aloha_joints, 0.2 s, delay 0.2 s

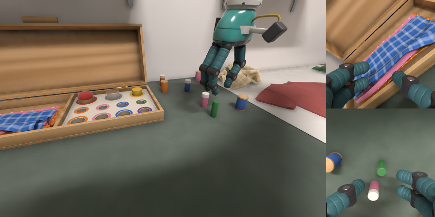R joints 68 85 -47 125 84 -85 -41, 420 -291 91, 7 0 -100, -15 99 -1, 41, tips 0 -29 146, 12 29 146, -12 28 147. L joints 15 3 8 139 11 -69 39, 485 243 84, 88 -10 -47, -41 -66 -63, 29, tips 0 24 145, 12 -23 147, -12 -23 147. Torso joints 415. Base. Head -24 30. Camera 183 -37 209, 79 -35 -50, -41 -91 0
[0.254, 0.059, 0.145, 2.432, 0.192, -1.210, 0.683, 0.23, 0.000, 0.024, 0.145, 0.012, -0.023, 0.147, -0.012, -0.023, 0.147, 1.192, 1.480, -0.821, 2.187, 1.461, -1.479, -0.711, 0.32, 0.000, -0.029, 0.146, 0.012, 0.029, 0.146, -0.012, 0.028, 0.147, 0.415, 0.000, 0.000, 0.000, -0.418, 0.524]

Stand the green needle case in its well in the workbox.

[0.255, 0.059, 0.145, 2.432, 0.192, -1.210, 0.683, 0.24, 0.000, 0.024, 0.145, 0.012, -0.024, 0.147, -0.012, -0.023, 0.146, 1.173, 1.473, -0.831, 2.184, 1.438, -1.462, -0.712, 0.20, 0.000, -0.022, 0.145, 0.012, 0.022, 0.146, -0.012, 0.021, 0.147, 0.415, 0.000, 0.000, 0.000, -0.418, 0.524]
